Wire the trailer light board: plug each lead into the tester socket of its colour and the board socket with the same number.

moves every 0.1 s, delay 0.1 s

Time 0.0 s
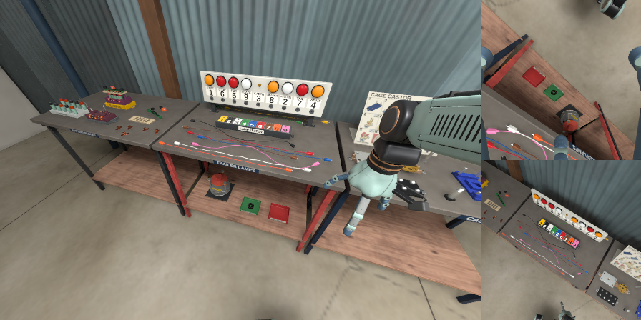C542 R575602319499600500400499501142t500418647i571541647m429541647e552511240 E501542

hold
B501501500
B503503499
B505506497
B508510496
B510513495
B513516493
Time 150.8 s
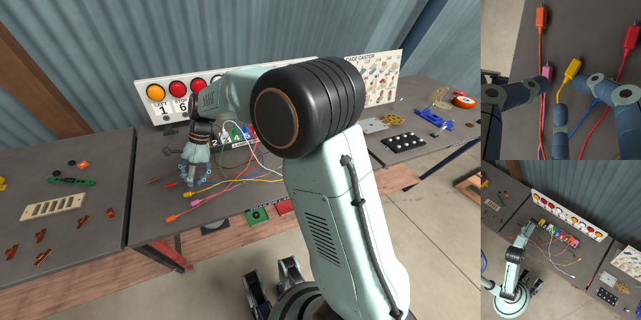C549 R459625332472585455503547588030t500477646i520511647m480511646e522530299 E482550

R508503502490528499500
R507502502490527499500
R506503501489526499500
R506504501489526499500
R505504501490524499500
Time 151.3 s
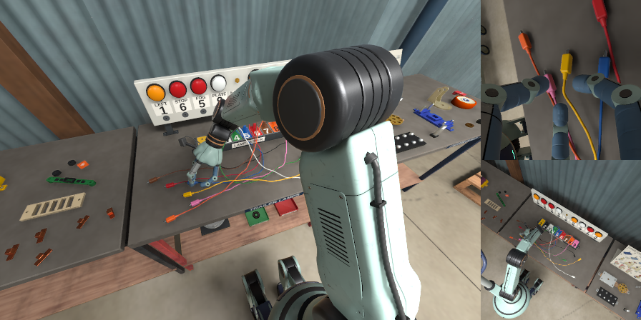C549 R462627333449576460548564560030t500477646i520511647m480511646e528527298 E482550

R504505501491520499500
R502506500492517500500
R500506500494513500500
R500505499496509500500
R500503500498505499500
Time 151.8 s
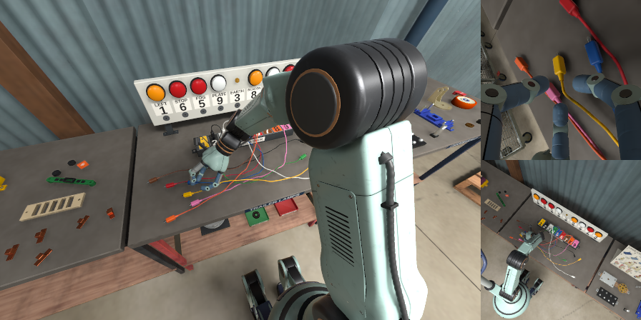C549 R463629334439572466562570535030t500477646i520511647m480511646e530527298 E482550

R500501500
hold
hold
R493501495501506499500
R487503490502512497500
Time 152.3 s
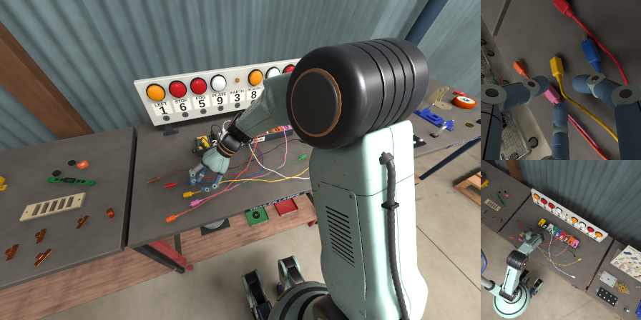C549 R462630333438572469565569532030t500477646i520511647m480511646e530526296 E482550

R484505487502515496500
R484506488502515496500
R487508492501509497500
R490509496
R493509498
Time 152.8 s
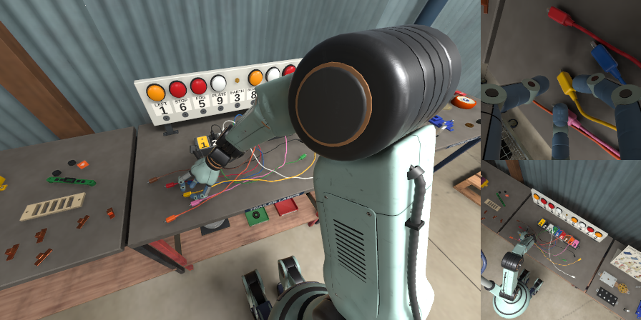C549 R454634328438577483574564520030t500477646i520511647m480511646e528523291 E482550

R494507499
R496505499
R497503499
hold
Rm500501501
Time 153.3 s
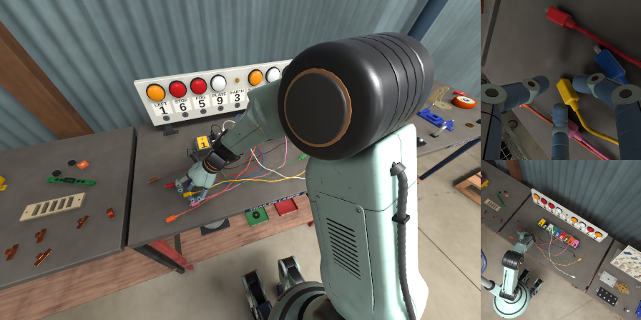C549 R453636328438577483574564520029t500477646i520511647m481510646e527524292 E482550

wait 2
R500502500t500511500i490494499m510496500
R500503500m510495500
R500503500t500504500i497498499m503499499
R500503500t500504497i491495495m509496495
R500503500t500511493i481490488m519491488
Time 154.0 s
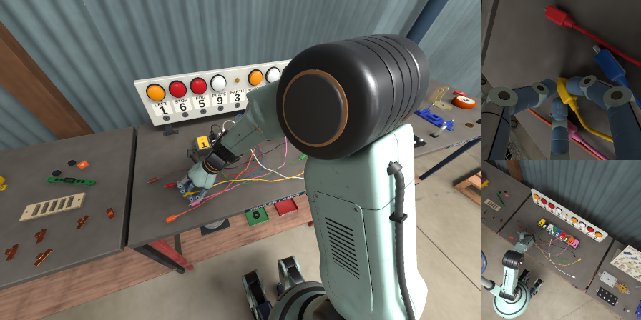C549 R453637328438577483574564520011t500488645i514506646m488504645e526525293 E482550

R500504500t500520488i471485480m527487481
Rt500517489i470487478m528488479
Rt500513492
hold
Rm527491480
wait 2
R501491501501498500500
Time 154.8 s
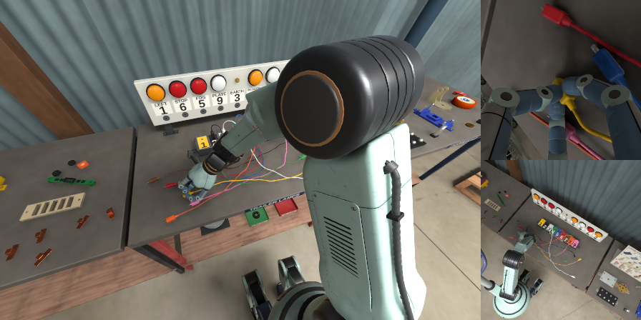C549 R453638328438577483574564520004t500494642i513502645m489501644e526525293 E482550

R502479503501496499500
R501467508503492497500
R500462515505487494500
R496468524508483490500
R493478532511481486500
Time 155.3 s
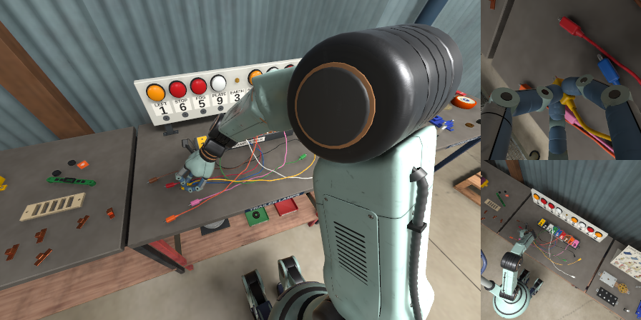C549 R453622334449583478573555539004t500494642i513502645m489501644e527523290 E482550

R490488537513481484500
R488494538514482482500i470490478m528492480
R487497538516484481500
R487497539517485480500
R487498538518488479500
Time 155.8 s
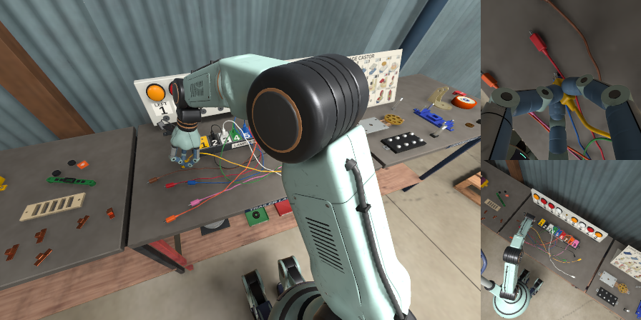C549 R448618355485599492567516573004t500494642i513503645m489501644e513534299 E482550

R487499537519491479500
R488500538520494479500t500511493i469490478
R491501538521497479500
R499502538521499481500
R508504536519500483500
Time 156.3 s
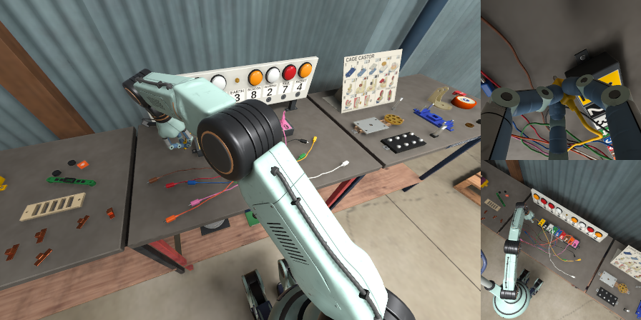C549 R444618374519595524557470576004t500494642i513503645m489501644e496553303 E482550

R517505533516501486500m529492480
R521506528512501490500
R520506520507500493500
R517505513504500496500
R510503507
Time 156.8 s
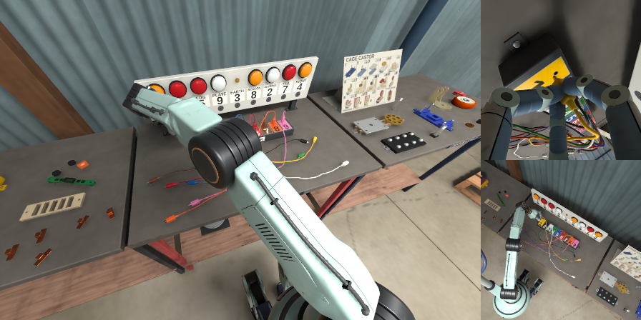C549 R453620390537582543550443566004t500494642i513503645m489502644e495558306 E482550

hold
Rm529492479
hold
R500501500500500499500i468490477
R500503500498500498500
R499506499497500497500
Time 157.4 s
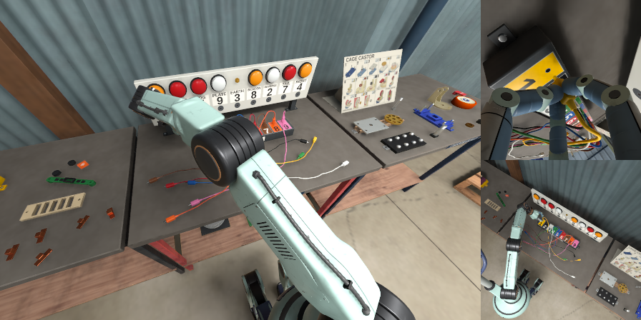C549 R455621391538581544549442565004t500494641i513503645m489502644e494559306 E482550

R500508499497500496500
R500508500497500496500
R500506500t500510494
R500506500499500499500
R500506500
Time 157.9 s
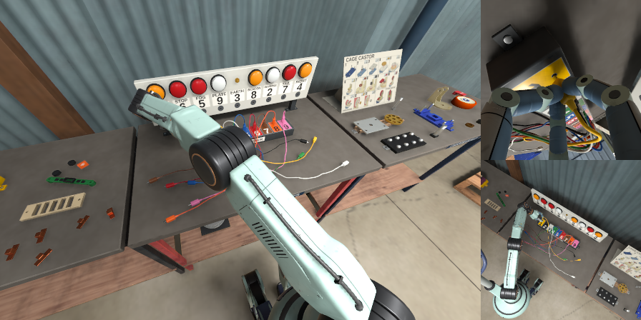C549 R455624391542581540546443568004t500494642i513503645m489502644e492565308 E482550

R500507500m530492479
R500508500i469491477
R501509500
R501511500
R501512501i469490478m529492479
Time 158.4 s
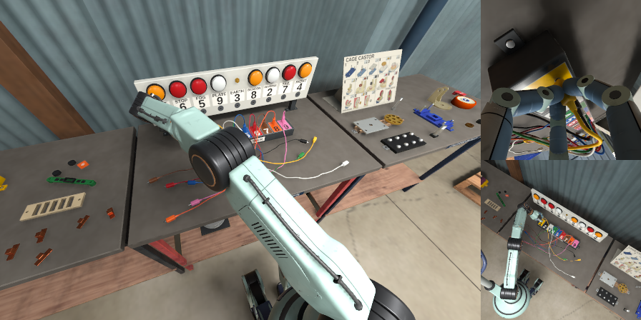C549 R454626391542581540546442568003t500495641i512504644m489502644e492565308 E482550

R501512501t500508495
R501512501m530492479
R501512501t500510493i472486479m527488480
hold
hold
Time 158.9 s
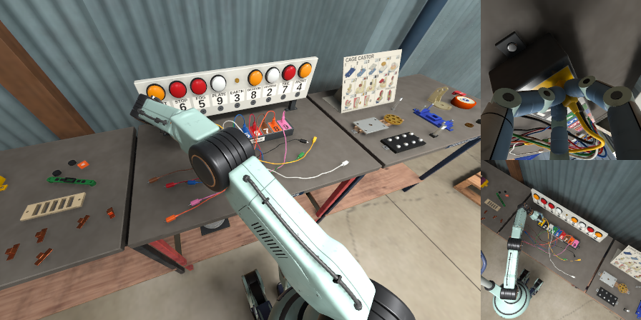C549 R454627391542581541546442567003t500497640i512505644m489504644e491566309 E482550

R501508501
R501504501
R501501501i472486480
R501499501
R500499500m527489481
Rt500512492i472488480
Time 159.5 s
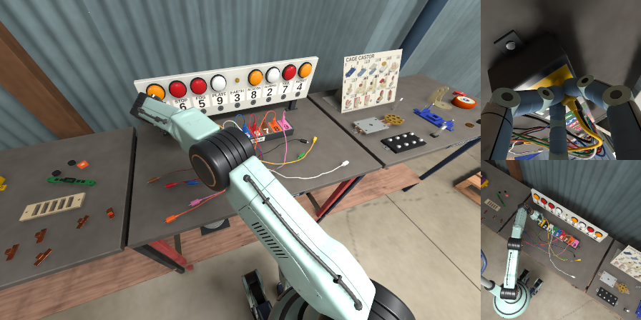C549 R455626391542581540546443568004t500495641i513503645m488502644e492566308 E482550

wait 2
R500500500t500506496i485494492m515494492
R500501500t500499500i499500500m501500500
R500500500t500498500i502501500m498501500
R500500500t500496500i503502500m497502500
R500498500t500491502i505504500m495505500
R500496498t500489504i506506501m494507501
R498490496499500503500t500490504i503505501m495506502
R498483495498501506500t500493503m497504502
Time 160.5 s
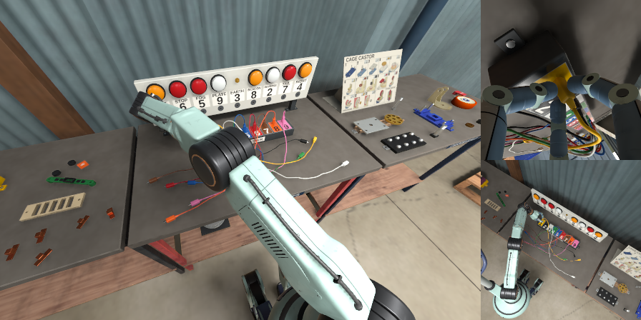C549 R454624390541582539547444568024t500482645i519509646m482509645e492564308 E482550

R504473493497504511500t500496502i500502501
R513467490495506515500t500497501
R526464490495509519500m500501500
R536467492495512521500
R543471494497515522500
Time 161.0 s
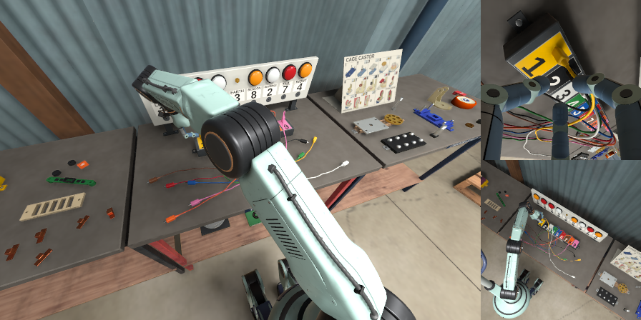C549 R463608385520594529569466564029t500478647i520511647m481511647e509542303 E482550

R545476495498517521500
R545480496499519520500
R545484497500520519500
R545487498501521519500
R544488498502521518500
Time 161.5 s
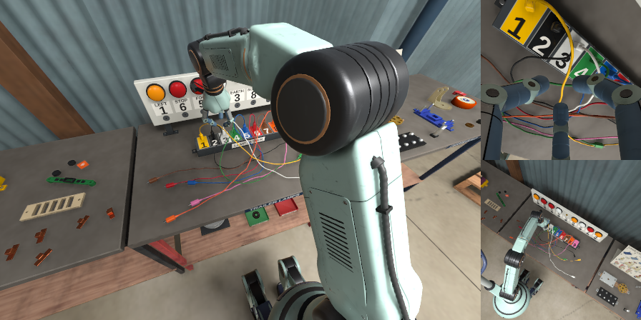C549 R487598383493596526594498534029t500477647i520511647m481511647e531523292 E482550

R543490498503522517500
R542493498503523516500
R541495499503523515500
R540497499504524514500
R540499499504525514500
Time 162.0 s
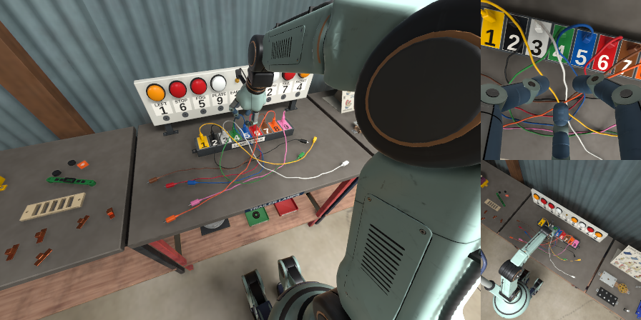C549 R509595383478590538596527493029t500477647i520511647m481511647e543514279 E482550

R540502499504525513500
R540504501504525512500
R539506501504525512500
R539509501504525512500
R539511502504526511500
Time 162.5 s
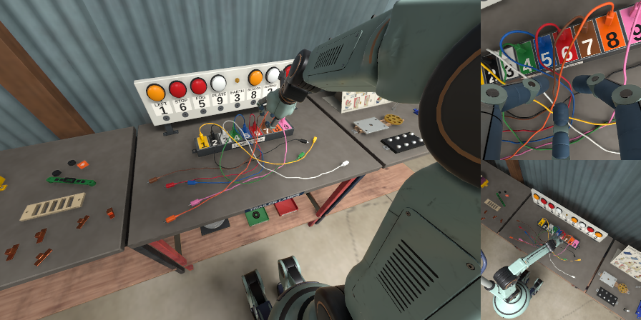C549 R531597384479581555573550454029t500477647i520511647m481511647e546511271 E482550

R539513503504526510500
R539514503504526510500
R539517503504526509500
R539519503504527508500
R539521504504527508500
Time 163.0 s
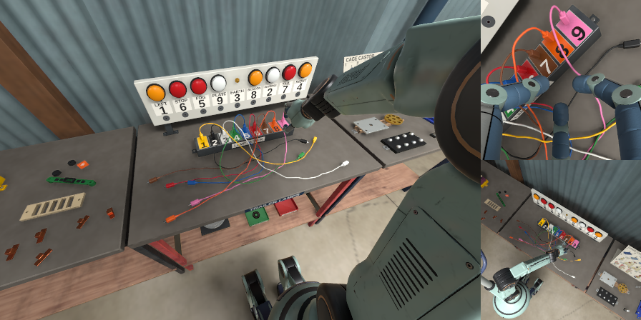C549 R550604386492574566538564433029t500477647i520511647m481511647e547512272 E482550

R539521505504527508500
R537523506503526506500
R534524505503525505500
R531526505503524504500
R529527506504523504500
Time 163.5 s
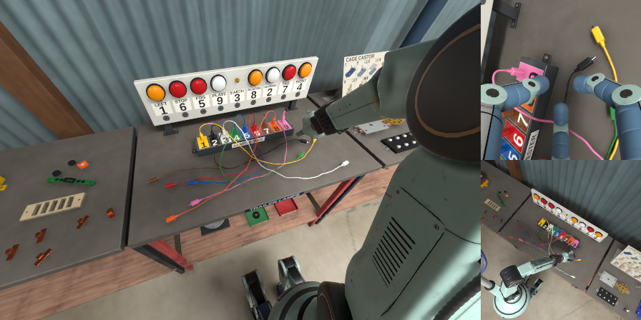C549 R571616389517571568495570429029t500477647i520511647m481511647e549515283 E482550

R524527507504520503500
R519526506504517502500
R512523505504513502500
R507518504504509501500
R503511502502505501500
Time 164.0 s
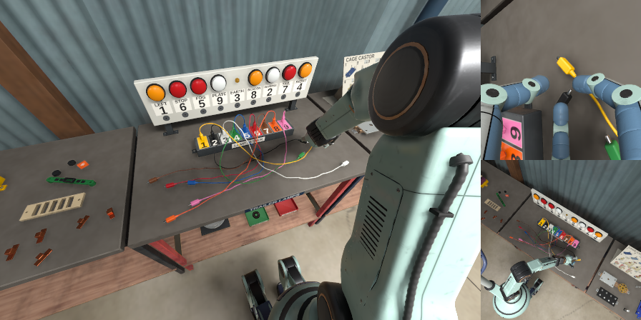C549 R581629392534568565470574440029t500477647i520511647m481511647e550522296 E482550

R501505501
hold
hold
R505503509
R511505519
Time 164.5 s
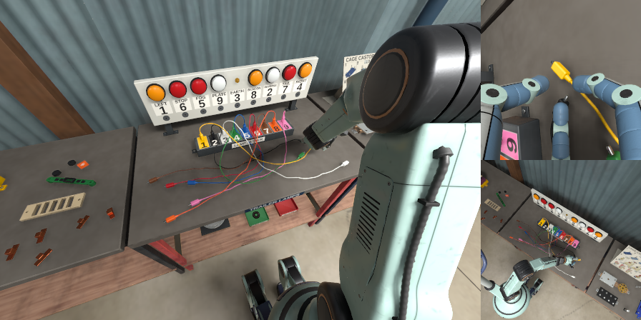C549 R583631394536567565467574441029t500477647i520511647m481511647e551524298 E482550

R514507524500501500500
R512508522
R508509515
R504509508
R502509504
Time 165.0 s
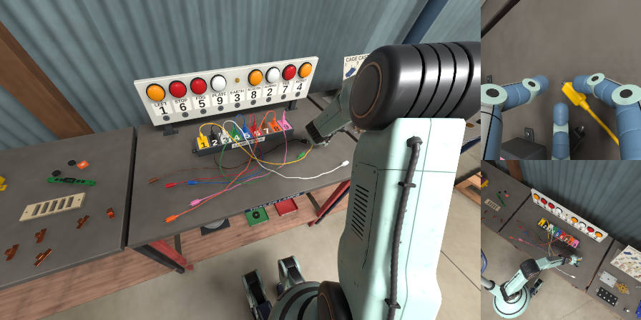C549 R588636404536567565467574442029t500477647i520511647m481511647e554530306 E482550

R500508501
R498505497500500499500
R497503494
Rm500503501
R498502498500500500500m500505501
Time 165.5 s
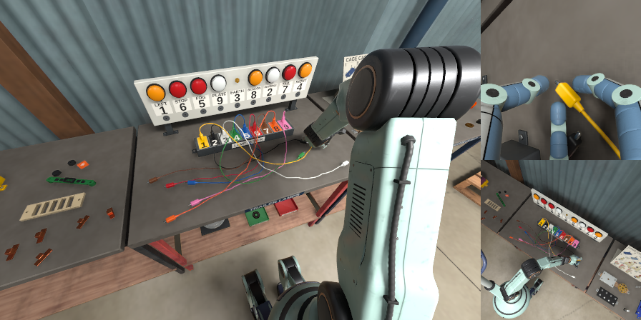C549 R588638403537567565467574442028t500477647i520511647m480507646e553530307 E482550

hold
Rm499507501
Rm499508501
hold
Rt500506500i495497500m506503501
R499503499t500505499i497498499m503502499
R499504499t500510496i487492494m514495494
R500505499t500518491i477487486m524489486
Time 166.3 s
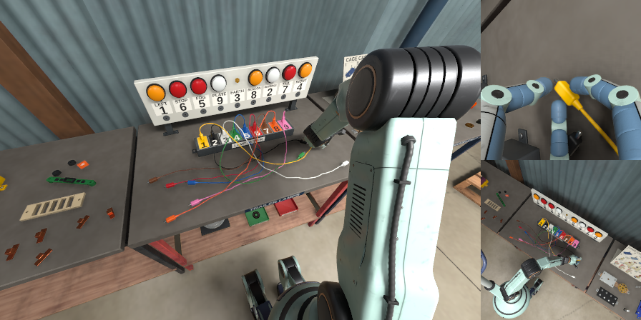C549 R587638403536567565467574442016t500484645i514508645m485505645e553530307 E482550

R500505500t500522487i472484479m529487480
R500504500t500515491i474487482m526491483
R500503500t500510494m526493483
R500503500t500509495i474491482
R500503500
